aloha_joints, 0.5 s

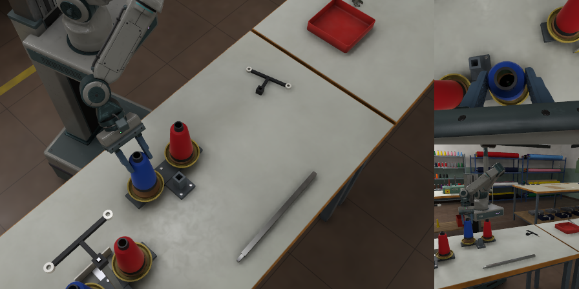R joints -8 50 -72 126 105 58 73, 455 -334 177, 56 -20 -81, -33 -94 0, 51. Torso joints 537. Base. Camera 911 -770 1264, -23 46 -86, 89 46 0
[-0.142, 0.864, -1.249, 2.196, 1.838, 1.014, 1.274, 0.46, 0.537, 0.000, 0.000, 0.000]

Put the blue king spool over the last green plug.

[-0.112, 0.905, -1.200, 2.203, 1.912, 1.020, 1.218, 0.37, 0.536, 0.000, 0.000, 0.000]
